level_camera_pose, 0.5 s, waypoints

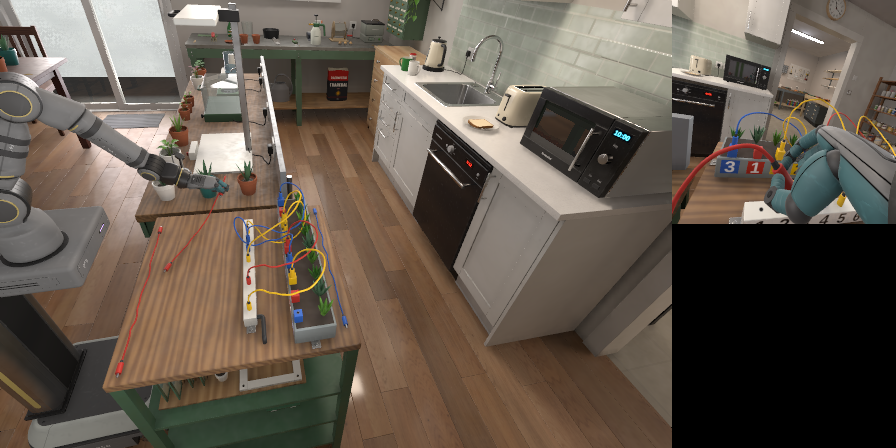R -334 622 912, 40 80 46, 91 -26 -33, 2, tips 16 28 90, 16 47 92, 6 38 53. Base. Camera 1595, 4 63 78, 100 -6 0
R416655478540580546591474467002t500500500i500500500m500500500 B500500500

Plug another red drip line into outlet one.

R427664478576553537552485416000t502514493i502486490
